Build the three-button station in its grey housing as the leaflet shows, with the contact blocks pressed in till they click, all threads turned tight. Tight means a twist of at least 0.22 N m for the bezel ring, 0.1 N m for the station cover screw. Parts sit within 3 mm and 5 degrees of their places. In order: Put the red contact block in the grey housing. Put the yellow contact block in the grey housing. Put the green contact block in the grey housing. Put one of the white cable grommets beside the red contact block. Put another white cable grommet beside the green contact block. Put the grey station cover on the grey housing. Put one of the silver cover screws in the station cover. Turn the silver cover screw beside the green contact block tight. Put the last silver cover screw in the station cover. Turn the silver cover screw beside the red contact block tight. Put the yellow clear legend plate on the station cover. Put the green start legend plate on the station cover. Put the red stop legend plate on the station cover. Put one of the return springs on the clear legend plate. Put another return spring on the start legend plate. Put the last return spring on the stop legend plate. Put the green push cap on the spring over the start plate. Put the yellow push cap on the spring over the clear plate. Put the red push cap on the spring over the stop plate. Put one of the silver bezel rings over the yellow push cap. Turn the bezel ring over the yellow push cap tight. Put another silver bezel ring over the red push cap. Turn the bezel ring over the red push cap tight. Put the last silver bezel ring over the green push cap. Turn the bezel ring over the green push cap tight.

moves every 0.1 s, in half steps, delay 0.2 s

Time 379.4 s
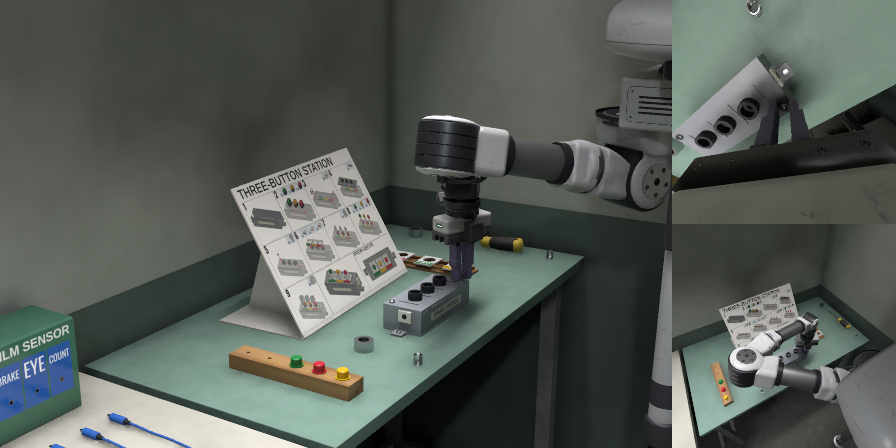C516 R564654688500600500562500578016e545570603

R500500500499372502500
R500500500499372502500
R500500500500372500500e502494501
R500500500500376500500
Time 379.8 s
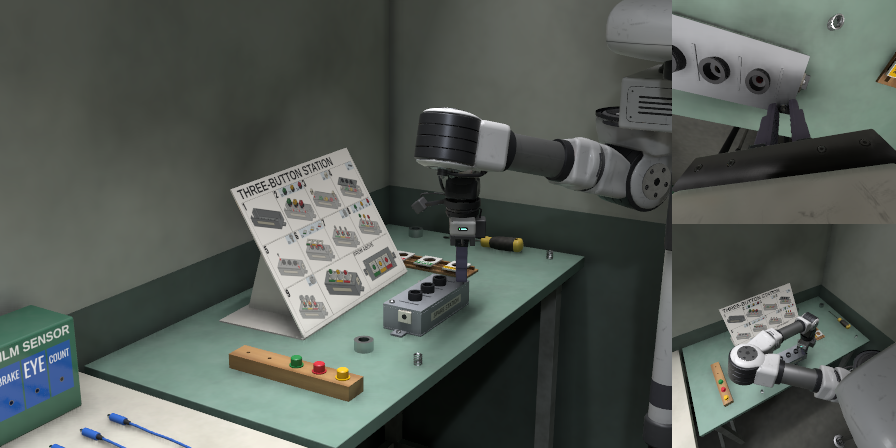C516 R564654688500600500477500597016e546567604

R500500500500390500500
R500500500499410502484
R500500500499446502500
R500500500500478500500
